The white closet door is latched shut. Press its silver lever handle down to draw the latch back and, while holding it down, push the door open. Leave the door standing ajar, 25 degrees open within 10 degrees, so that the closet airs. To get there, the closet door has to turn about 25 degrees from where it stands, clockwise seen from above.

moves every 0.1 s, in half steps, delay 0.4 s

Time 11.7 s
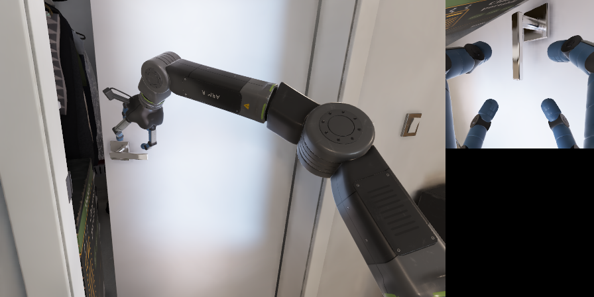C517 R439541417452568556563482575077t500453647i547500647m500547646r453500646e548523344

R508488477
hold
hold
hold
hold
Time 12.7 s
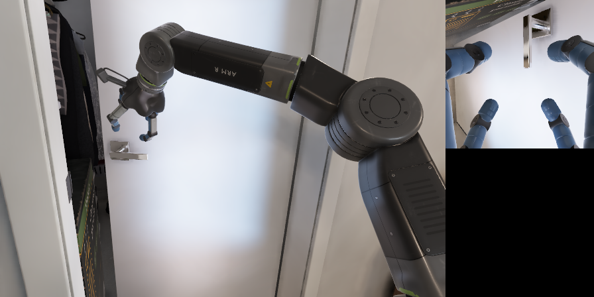C517 R443533405453568556563482575077t500453647i547500647m500547646r453500646e554515338

hold
hold
hold
hold
hold
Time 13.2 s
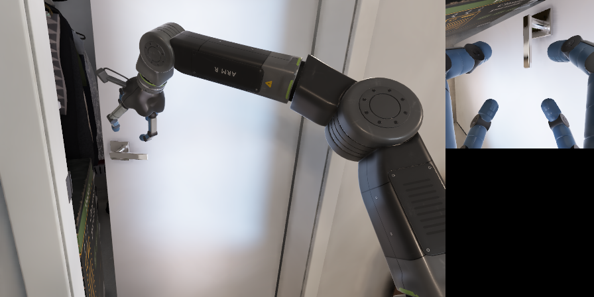C517 R443533405453568556563482575077t500453647i547500647m500547646r453500646e554515338

done
